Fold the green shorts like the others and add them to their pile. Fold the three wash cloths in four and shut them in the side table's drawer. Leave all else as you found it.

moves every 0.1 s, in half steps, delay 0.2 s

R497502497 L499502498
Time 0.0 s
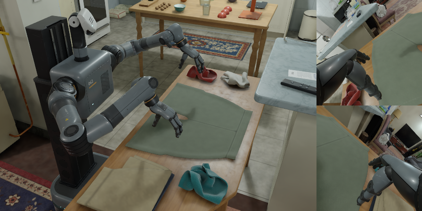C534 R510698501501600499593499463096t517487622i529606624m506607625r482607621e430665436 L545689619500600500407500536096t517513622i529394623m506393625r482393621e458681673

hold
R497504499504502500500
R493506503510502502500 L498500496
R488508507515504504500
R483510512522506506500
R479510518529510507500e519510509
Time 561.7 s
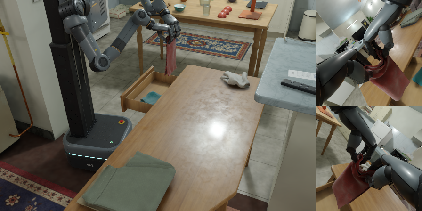C534 R514667664531595500595470508000t518543621i525560625m506559625r487553621e422672606 L523667683520595477444531577000t517457621i525441625m506441625r487447621e457614791

hold
hold
hold
hold
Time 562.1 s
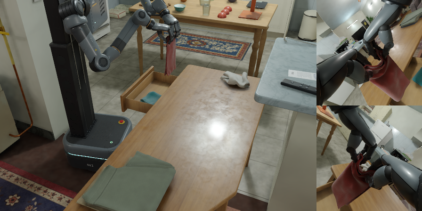C534 R514667664531595500595470508000t518543621i525560625m506559625r487553621e422672606 L523667683520595477444531577000t517457621i525441625m506441625r487447621e457614791

hold
hold
hold
hold
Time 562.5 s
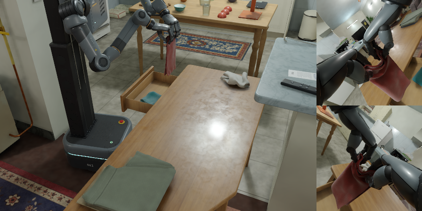C534 R514667664531595500595470508000t518543621i525560625m506559625r487553621e422672606 L523667683520595477444531577000t517457621i525441625m506441625r487447621e457614791

hold
hold
hold
hold
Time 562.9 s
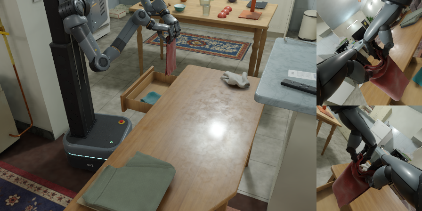C534 R514667664531595500595470508000t518543621i525560625m506559625r487553621e422672606 L523667683520595477444531577000t517457621i525441625m506441625r487447621e457614791

hold
hold
hold
hold
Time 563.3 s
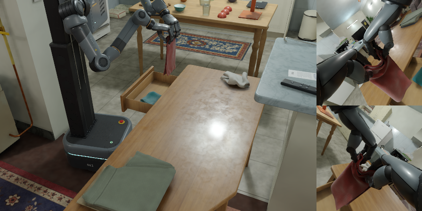C534 R514667664531595500595470508000t518543621i525560625m506559625r487553621e422672606 L523667683520595477444531577000t517457621i525441625m506441625r487447621e457614791

hold
hold
hold
hold
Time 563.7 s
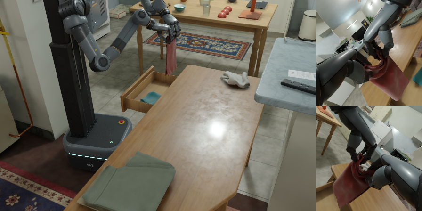C534 R514667664531595500595470508000t518543621i525560625m506559625r487553621e422672606 L523667683520595477444531577000t517457621i525441625m506441625r487447621e457614791

hold
hold
hold
R493504505 L493504505
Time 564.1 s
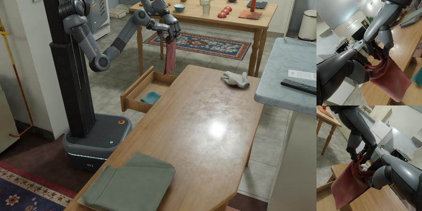C534 R514667664531595500595470508000t518543621i525560625m506559625r487553621e422672606 L523667683520595477444531577000t517457621i525441625m506441625r487447621e457614791

R488508507501500502500 L488508507501500502500
R482512510502500504500 L482512510502500504500
R477514512502500504500 L478514514502500504500
R473518514502500505500 L474516516502500505500
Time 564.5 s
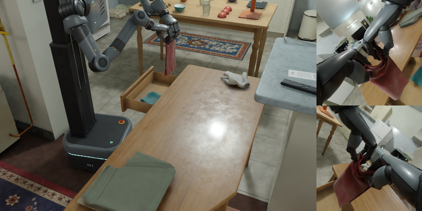C534 R512668665530595500595470508000t518543621i525560625m506559625r487553621e421673606 L521668683519595477444530577000t517457621i525441625m506441625r487447621e456614791

R473520514502500505500 L473518514502500505500
R473520514501500506500 L473522514502500505500
R473522514501500506500 L474524516502500505500
R475522513502500505500 L476524515504500505500
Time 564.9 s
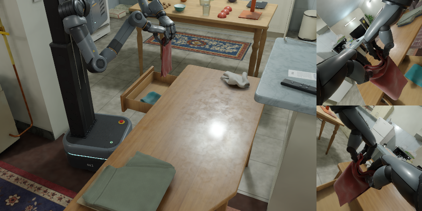C534 R506672668526597502596474507000t518543621i525560625m506559625r487553621e417675607 L514672686515597479443526578000t517457621i525441625m506441624r487447621e452613793

R475524513502500505500 L475524513504500505500
R477526512502500505500 L477524512502500505500
R479526511502500505500 L478524514502500505500
R479526511502500505500 L480526513502500505500
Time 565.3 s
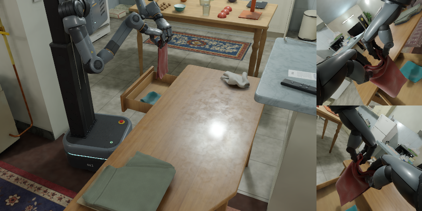C534 R501677670523597503597477507000t518543621i525560625m506559625r487553621e414676607 L510677688512597481442523578000t517457621i525441625m506441624r487447621e451613794

R479528511 L481528511502500505500
R481528511500500504500 L481528511
R482530510501500506500 L481528511502500504500
R482530510502500505500 L481530511502500504500
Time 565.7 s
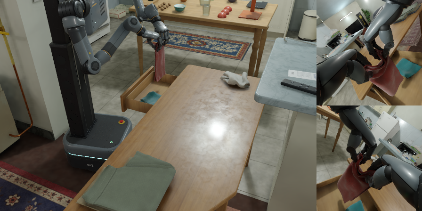C534 R496682672520598505598480507000t518543621i525560625m506559625r487553621e409677607 L505682691509598483441519579000t517457621i525441625m506441624r487447621e449613795

R482530510 L483530512502500504500
R482532510502500504500e482502488 L485532511502500504500
R484532509502500504500 L484534509502500504500
R486532508502500504500 L486532508502500504500
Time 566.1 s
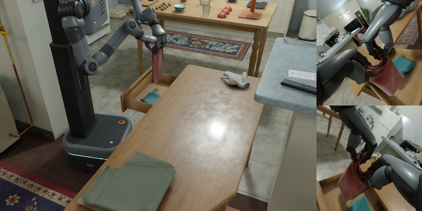C534 R492689674517598506598483506000t518543621i525560625m506559625r487553621e405678607 L501689693506598484441517579000t517457621i525441625m506441624r487447621e447616796

R488530507 L488528507
R492524506501500502500 L492522506501500502500
R493516505501500502500 L494518507501500502500
R497510503
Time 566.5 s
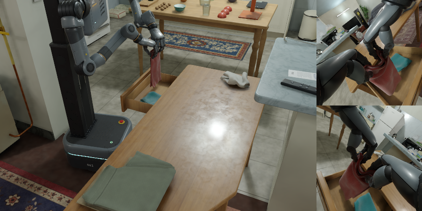C534 R489696675514599507599485506000t518543621i525560625m506559625r487553621e401679606 L498695694504599485440515579000t517457621i525441625m506441624r487447621e445620796

L499504503
hold
hold
hold
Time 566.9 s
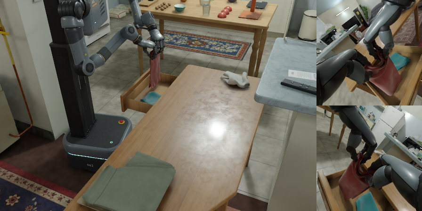C534 R489697675514599507599486506000t518543621i525560625m506559625r487553621e401679606 L497697694503599485440514579000t517457621i525441625m506441624r487447621e445620796

hold
L501502502
hold
hold
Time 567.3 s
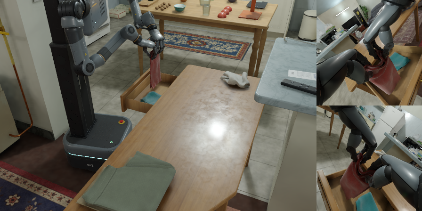C534 R489697675514599507599486506000t518543621i525560625m506559625r487553621e401679606 L497697694503599485440514579000t517457621i525441625m506441624r487447621e445620796

hold
hold
hold
hold
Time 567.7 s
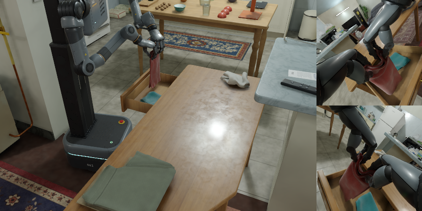C534 R489697675514599507599486506000t518543621i525560625m506559625r487553621e401679606 L497697694503599485440514579000t517457621i525441625m506441624r487447621e445620796

hold
hold
R499504503 L501504502
R499508503 L501508502
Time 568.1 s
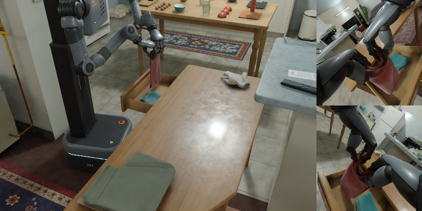C534 R489697675514599507599486506000t518543621i525560625m506559625r487553621e401679606 L497697694503599485440514579000t517457621i525441625m506441624r487447621e445620796

R500512500 L501512502
R502516499 L501516502
R502518499 L503518501
R502518499 L504520500
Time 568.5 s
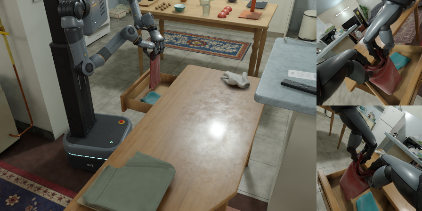C534 R489699675514599507599486506000t518543621i525560625m506559625r487553621e400679606 L498699694503599485441514579000t517457621i525441625m506441624r487447621e445622796

R504518500 L505520498
R508520499 L507520497499500498500
R513520494499500498500 L514518496
R518518492498500496500 L519518494498500496500
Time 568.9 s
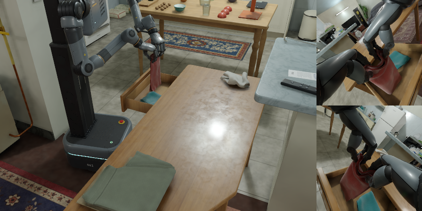C534 R490703675514599507599486506000t518543621i525560625m506559625r487553621e400679606 L499703693504599485441514579000t517457621i525441625m506441624r487447621e445626795

R522520490497500497500 L523518492498500496500
R523520492498500496500 L523520492498500496500
R523520492498500496500 L523520492498500496500
R524522490498500496500 L522522490498500496500
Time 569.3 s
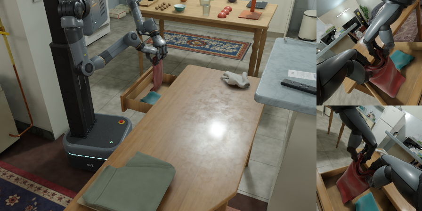C534 R494707673516599506598484507000t518543621i525560625m506559625r487553621e401678605 L503706692506599484441516579000t517457621i525441625m506441624r487447621e446630793

R524522490498500496500 L524522490498500496500
R524524490498500496500 L526524491498500495500
R526522491498500496500e511494491 L526524491
R526522491498500496500e513494490 L526524489498500496500
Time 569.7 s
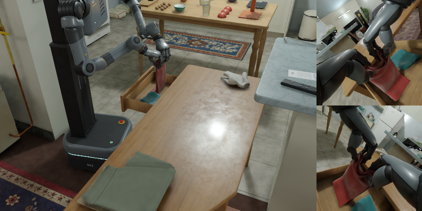C534 R499711670518598505598481507000t518543621i525560625m506559625r487553621e402678604 L508711689508598483442519579000t517457621i525441625m506441624r487447621e448635790

R524524490498500496500 L526522489498500496500
R524524490498500496500 L525522491498500496500
R525522491 L525522491
R525522491499500498500 L524524490499498498500
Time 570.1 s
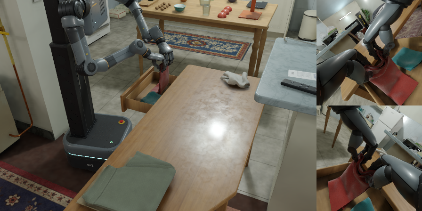C534 R504716668521598504597479507000t518543621i525560625m506559625r487553621e405677603 L513716687511598482442521579000t517457621i525441625m506441624r487447621e450641786

R524524490499500498500 L524524490498498496500
R524524490498500496500 L524522490
R523522492 L521520493
R518520492 L519518494499500498500
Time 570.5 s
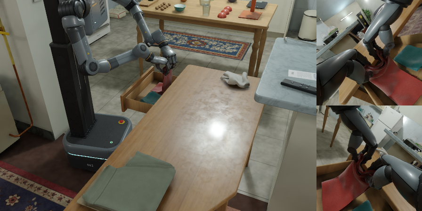C534 R510721665523597503597477507000t518543621i525560625m506559625r487553621e408677604 L519722684513597481442523578000t517457621i525441625m506441624r487447621e453646780

R515516494499500498500 L515516495
R512510497 L511512495499500498500
R506506499 L506506499
L503502501
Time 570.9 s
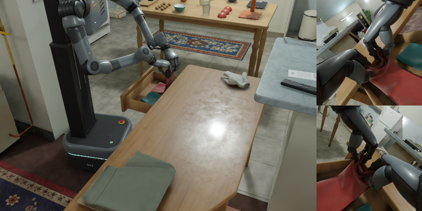C534 R514725664524597503597476507000t518543621i525560625m506559625r487553621e409677605 L522724683513597481442524578000t517457621i525441625m506441624r487447621e454648777

hold
hold
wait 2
R497502503 L495504504
R493506505497500499500 L492506506499500498500
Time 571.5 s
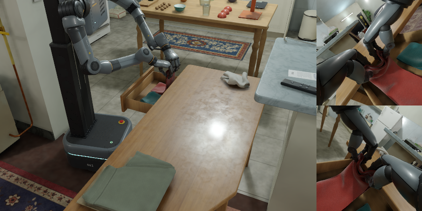C534 R514725664524597503597476507000t518543621i525560625m506559625r487553621e409677605 L523725682514597480442524578000t517457621i525441625m506441624r487447621e454649777

R488510507 L488510507
R486512508499500498500 L486512508499500498500
R485514511499500498500 L484514509498500496500
R483516512498500496500 L481518512
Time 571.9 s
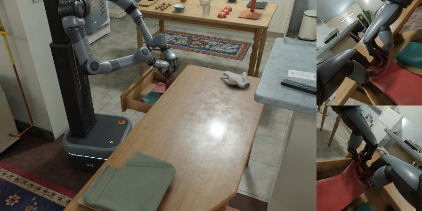C534 R512726664525597502597475508000t518543621i525560625m506559625r487553621e408677605 L521726683515597480443525578000t517457621i525441625m506441624r487447621e452650777

R482518510 L481520512499500498500
R482520510499500498500e488502499 L483520512497500497500
R482520510499500498500 L482520510
R482520510 L481522511
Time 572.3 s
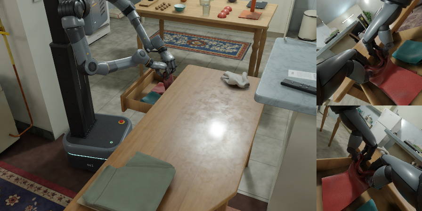C534 R508730667527596501596473508000t518543621i525560625m506559625r487553621e405678607 L517730686517596479443527578000t517457621i525441625m506441624r487447621e445655778

R482522510499500498500 L482520510499500498500
R482524510 L481522511
R482524510499500498500 L482524510499500498500
R482524510 L484526509
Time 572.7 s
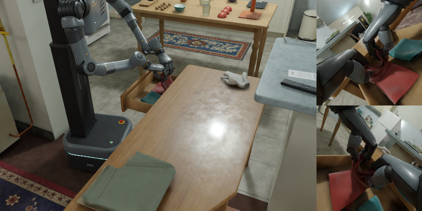C534 R505734668528596501596472508000t518543621i525560625m506559625r487553621e403679608 L513734687518596478444528578000t517457621i525441625m506441624r487447621e441657778

R484526509 L486526508
R488526507 L487524506
R489526505 L488526507
R491526504 L490526507
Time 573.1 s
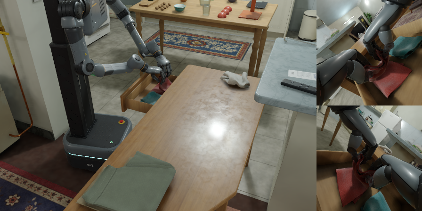C534 R502739670528596500596472508000t518543621i525560625m506559625r487553621e400679609 L510739689518596478444529578000t517457621i525441625m506441624r487447621e436660777

R492526506501500502500 L491526504501500502500
R493524505 L493524505
R495520504e504500498 L497520503
R496516502 L497516503
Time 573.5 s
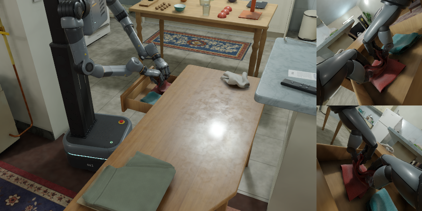C534 R499745671528596501596472508000t518543621i525560625m506559625r487553621e400680611 L507745690518596478444528578000t517457621i525441625m506441624r487447621e434662776

L498508501
hold
L501502502
hold
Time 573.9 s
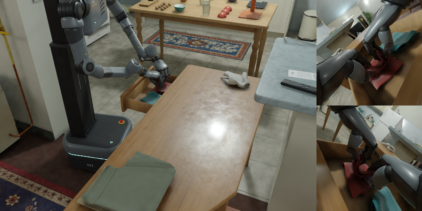C534 R499747671528596501596472508000t518543621i525560625m506559625r487553621e400680611 L507747690518596478444528578000t517457621i525441625m506441624r487447621e433664774

R501502502
R503502501 L503502501
R504502500 L504504500
R508504499497502499500 L506506499499500498500
R510506498497502497500 L506506499498500496500
R509508496498500496500 L506508499498500496500
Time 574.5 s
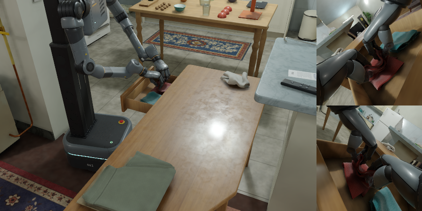C534 R500748671528596500596472507000t518543621i525560625m506559625r487553621e401680612 L508748690518596478444528578000t517457621i525441625m506441624r487447621e433664773

R507510497498500496500 L506508499498500496500
R505510498 L506510499
R504510498499500498500 L504510500499500498500
R504508500499500498500 L502508499
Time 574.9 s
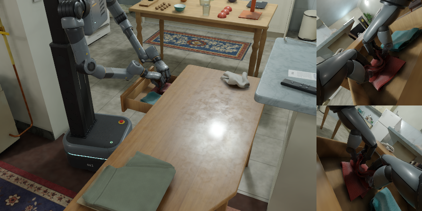C534 R501749670530595499595470508000t518543621i525560625m506559625r487553621e402680612 L509749689520595477444530577000t517457621i525441625m506441624r487447621e432666772

R503508501 L500508500499500498500
L501506502
hold
hold
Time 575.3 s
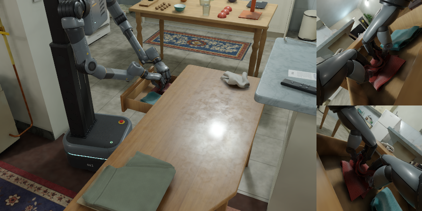C534 R502750670531595499595469508000t518543621i525560625m506559625r487553621e403679613 L509751689521595477445531577000t517457621i525441625m506441624r487447621e432667770

R498498501 L499496503
R496492502 L497492503
R496486502 L497486503499500503500
R496482502501500502500 L497480503
R497478503 L499476503501500502500
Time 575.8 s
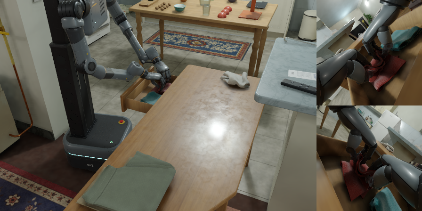C534 R502749670531595499595469508000t518543621i525560625m506559625r487553621e402680613 L509750689521595477445531577000t517457621i525441625m506441624r487447621e431667771

R499474503501498502500 L499474503502500504500
R500470500 L501470502
R504468498499500503500 L504468500501500502500
R512466497 L511466495501500502500
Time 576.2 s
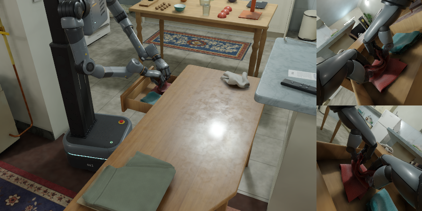C534 R501744670530595500595470508000t518543621i525560625m506559625r487553621e400680610 L509744690519596477444529577000t517457621i525441625m506441624r487447621e433662776

R519464494501500502500e512496482 L521464493502500504500
R526466489502500504500 L526466491
R529470487 L529470487
R534476487 L531478486
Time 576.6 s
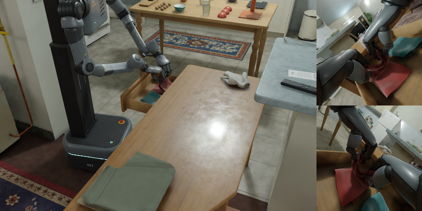C534 R503737669529596500595471508000t518543621i525560625m506559625r487553621e401679609 L511737688518596478443528578000t517457621i525441625m506441624r487447621e438659778

R534480487 L534482487
R533486486 L532486488
R529492487 L530490489
R520500491 L520500491
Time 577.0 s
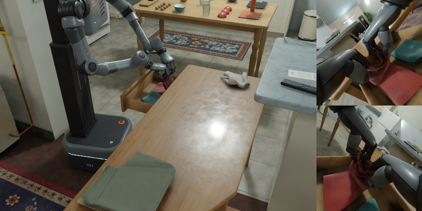C534 R510731666527596501596473508000t518543621i525560625m506559625r487553621e406678607 L518732685517596478443528578000t517457621i525441625m506441624r487447621e445656777

R514506496499500498500 L511508495
R506516499 L504516498
R503522501499500498500 L502520499499500498500
R502522499499500498500 L501522502499500498500
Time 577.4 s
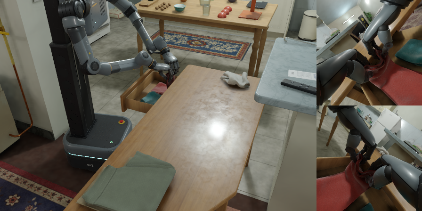C534 R515731664528596500596472508000t518543621i525560625m506559625r487553621e409677607 L522731683517596478443528578000t517457621i525441625m506441624r487447621e449655775

R500518500 L501518502
L501510502499500498500
R501504502 L501504502
R501502502
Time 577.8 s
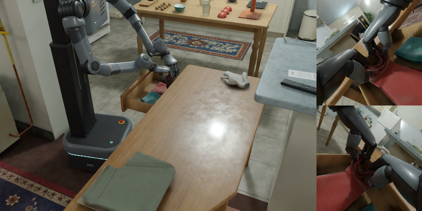C534 R515735663529596500595471508000t518543621i525560625m506559625r487553621e409678608 L523735683518596478444528577000t517457621i525441625m506441624r487447621e448658773

hold
hold
R497502503 L496502502
R493502505499500498500 L493502505
R488504507 L490504507
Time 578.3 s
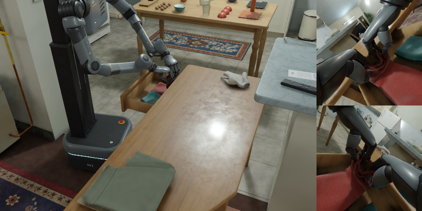C534 R515735663529596500595471508000t518543621i525560625m506559625r487553621e409678608 L523736683519596478444529577000t517457621i525441625m506441624r487447621e448658772

R486506508 L486506508499500498500
R484508509 L484508507
R482510510499500498500e489500496 L482508508499500498500
R481512511 L482510508
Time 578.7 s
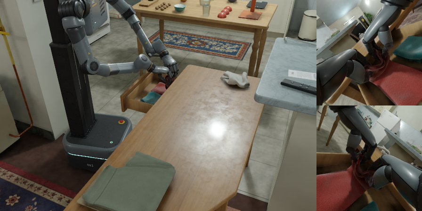C534 R513736664530596500595470508000t518543621i525560625m506559625r487553621e407678609 L520736684519596478444529577000t517457621i525441625m506441624r487447621e445659773

R481514511 L482514510
R479516511 L481518511
R479518511 L479518511
R481520511 L479520511
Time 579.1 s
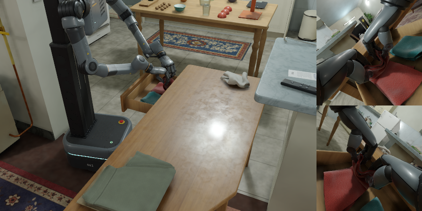C534 R509738666530595500595470508000t518543621i525560625m506559625r487553621e405679609 L517738685520595477444530577000t517457621i525441625m506441624r487447621e441661774

R481520511 L482520510
R481520511 L482522510
R482522510501500502500 L482522510501500502500
R484522509 L484522509
